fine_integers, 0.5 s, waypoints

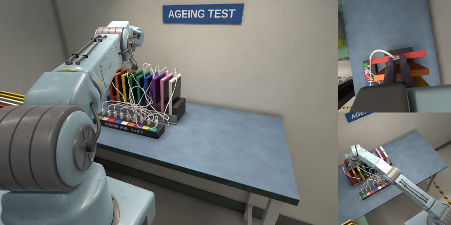R 739 384 1036, 2 63 -78, 100 1 3, 11. Camera -77 -248 1271, 82 34 -45, 38 -92 0
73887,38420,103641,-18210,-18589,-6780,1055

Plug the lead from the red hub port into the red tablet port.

73863,38439,102396,-18265,-18628,-6710,0
